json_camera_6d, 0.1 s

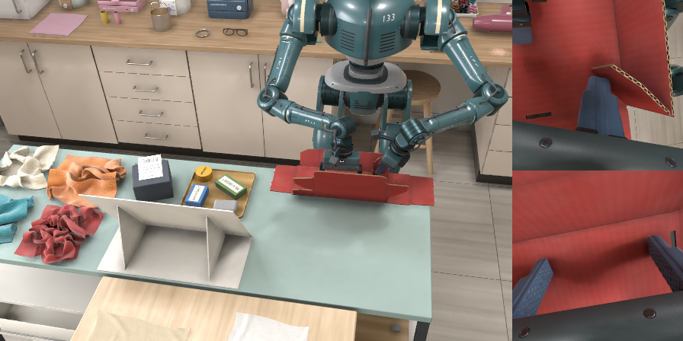R 267 55 1812, 2 89 46, -98 -6 17, 100. L 396 0 1823, -30 55 78, 51 -60 61, 0. Base. Camera 1273, -6 -75 -66
{"right": {"position": [0.267, 0.055, 1.812], "rotation": [-0.177, 0.452, -0.874, -0.984, -0.064, 0.166], "gripper": 0.100}, "left": {"position": [0.396, 0.000, 1.823], "rotation": [-0.804, -0.585, 0.102, 0.514, -0.599, 0.614], "gripper": 0.000}, "base": [0.000, 0.000, 0.000]}

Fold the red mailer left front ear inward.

{"right": {"position": [0.267, 0.061, 1.820], "rotation": [-0.171, 0.464, -0.869, -0.985, -0.059, 0.162], "gripper": 0.100}, "left": {"position": [0.395, 0.001, 1.824], "rotation": [-0.801, -0.590, 0.105, 0.520, -0.597, 0.611], "gripper": 0.000}, "base": [0.000, 0.000, 0.000]}
